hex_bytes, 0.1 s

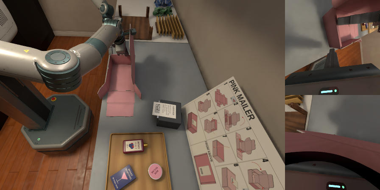R -65 564 719, 18 88 44, 11 42 -90, 0. L -176 595 765, 9 74 -67, -5 -67 -74, 0. Base. Camera 660, 5 81 58, 100 -6 0

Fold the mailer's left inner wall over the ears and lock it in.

800800800800800800FFC82D87D877800800800FFC800800800
